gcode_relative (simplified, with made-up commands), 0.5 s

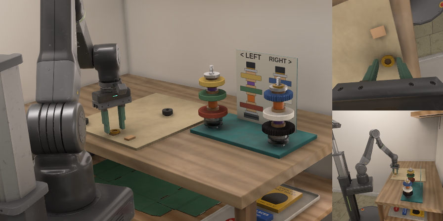R 481 86 32, 0 0 -100, -83 56 0, 42. Base. Camera -926 -705 617, 87 38 -32, 38 -92 -6

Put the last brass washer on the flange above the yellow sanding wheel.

G91 G1 X0.0 Y0.1 Z-2.7 A0.0 B0.0 C0.0 S21.7
